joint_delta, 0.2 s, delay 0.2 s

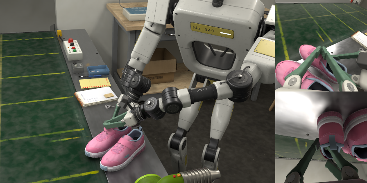R joints 42 17 -20 115 -32 -101 71, 578 -285 56, 47 -28 -83, 35 93 -12, 6. L joints 100 -7 -91 53 -27 8 -116, 644 -279 119, 14 -83 -55, -99 -17 0, 0. Torso joints 418. Camera 1743 372 1011, -79 -37 -49, -45 89 5

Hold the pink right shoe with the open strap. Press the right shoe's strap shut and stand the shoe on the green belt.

R500500501500500502499494 L487482491469512508490500
